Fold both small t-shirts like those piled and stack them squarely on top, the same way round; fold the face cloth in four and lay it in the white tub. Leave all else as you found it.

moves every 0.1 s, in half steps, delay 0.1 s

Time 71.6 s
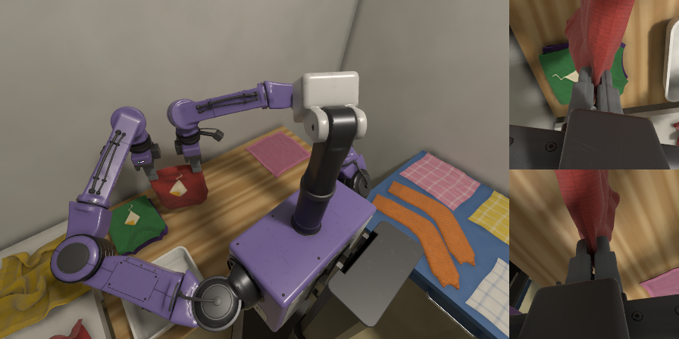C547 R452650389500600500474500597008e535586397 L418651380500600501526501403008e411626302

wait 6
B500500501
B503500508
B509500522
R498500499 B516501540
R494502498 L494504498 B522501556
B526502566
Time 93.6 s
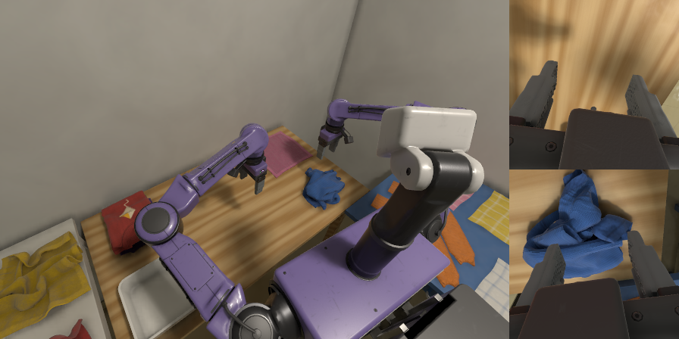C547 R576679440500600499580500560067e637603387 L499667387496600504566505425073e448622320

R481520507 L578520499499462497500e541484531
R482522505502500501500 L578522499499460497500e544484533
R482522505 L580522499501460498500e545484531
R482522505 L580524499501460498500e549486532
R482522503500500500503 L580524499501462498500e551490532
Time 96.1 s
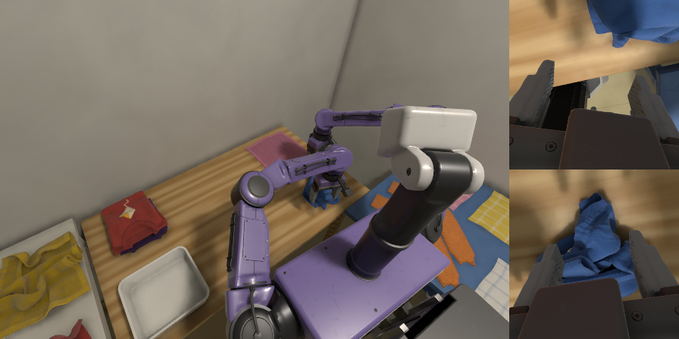C547 R568691443500600500580500560070e628605393 L567690390500600500598500521079e499622343

B500500499
B500500489
B500500472
R503500499 B500500456
L504500499 B500500454
B500500466
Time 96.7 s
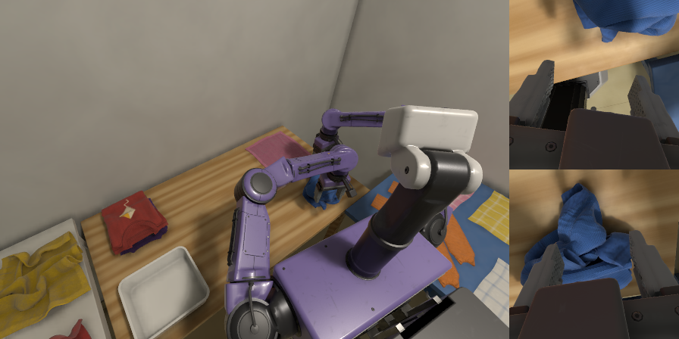C547 R577691442500600500583500555070e635605389 L573690389500600500599500515079e502622347

hold
R494500500501500498500
hold
hold
hold
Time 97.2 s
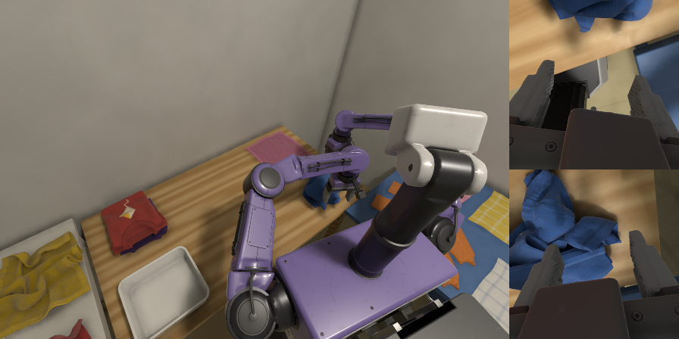C547 R586691441501600500586499550070e640605384 L579690388500600500600500509079e506622350

hold
L498500499
hold
hold
hold
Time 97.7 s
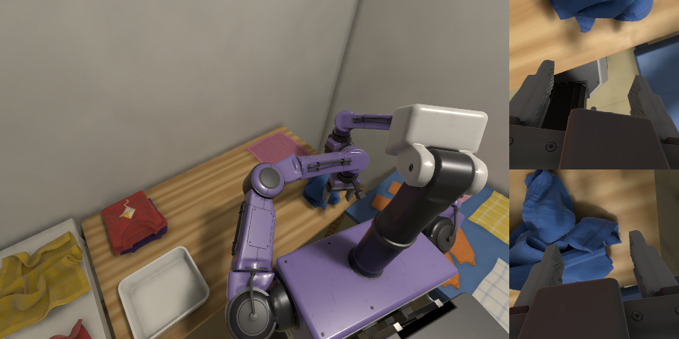C547 R587691441501600500586499550070e640605384 L579691388500600500600500509079e506622350

R484506504500498500497 L494504505500498500490
R466512508500494500500 L489510509500494500479
R445520515500492500497 L483518516500490500500
R436524518500490500495 L481522519500488500489
R431528519500490500500 L481526519500486500500
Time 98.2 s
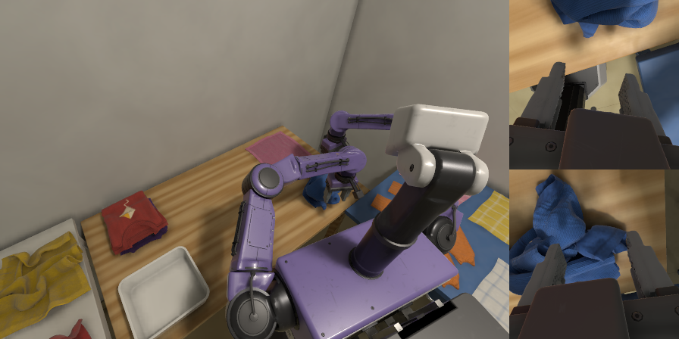C547 R581693442501600500585499553062e636606386 L578692390500600500599500512048e505622350

R432530517499488502500 L482530517500488500489
R439534515501488503500 L485530514500488500500
R448534511501490503496 L488532511500492500500
R465536506502492501500 L494534506500494500500e499518504
R479534502 L497538501e500526506
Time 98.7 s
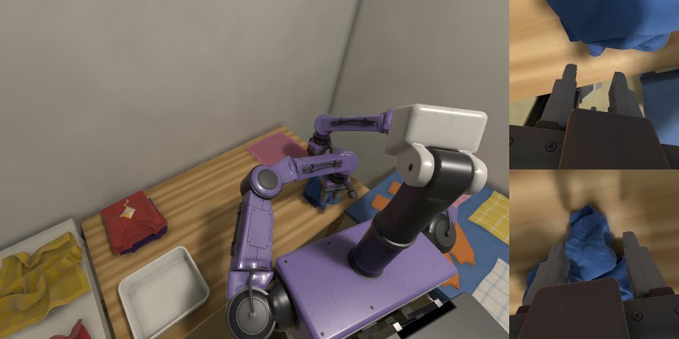C547 R569700446500600500581500559058e624609392 L574698393500600500598500520036e504624351

R490538499 L500542500
R496540499e496524511 L500546500
R499544497 L500548500
R499546497 L500550500
R499544497 L500546500
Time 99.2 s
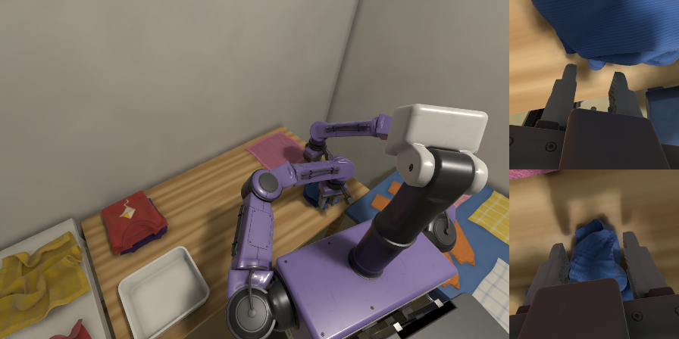C547 R567709445500600500580500560058e621615395 L574709394500600500598500521036e505630352

R499540497 L500540500
R501532498 L500532500e501524503
R501522498 L502522501e499524502
R501512498 L500512500e497522503
Le497510501
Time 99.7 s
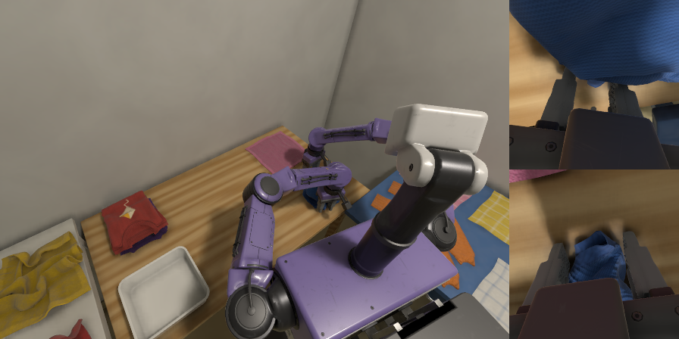C547 R566715445500600500580500560058e620618396 L574715394500600500598500521036e506635352

hold
R500502500500500500490 L500502500500500500494
hold
hold
hold
